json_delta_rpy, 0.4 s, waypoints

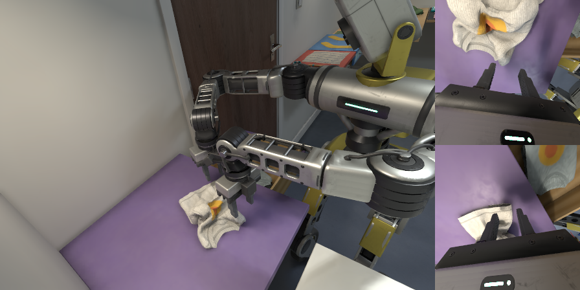R 375 -299 195, 0 0 -100, -97 22 0, 39. L 416 -131 210, -1 0 -100, -100 -1 1, 50. Base. Camera 683 194 719, -46 -67 -58, -75 64 -15

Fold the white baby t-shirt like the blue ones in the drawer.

{"right": {"position": {"x": 2.1, "y": 4.4, "z": -10.0}, "rotation": {"roll": 0.0, "pitch": 0.0, "yaw": -3.7}, "grip": 0.27}, "left": {"position": {"x": 2.6, "y": -5.3, "z": -20.6}, "rotation": {"roll": 0.0, "pitch": -0.6, "yaw": 0.0}, "grip": 0.39}, "base": {"forward": 0.1, "left": 0.0, "turn_left": 0.0}}
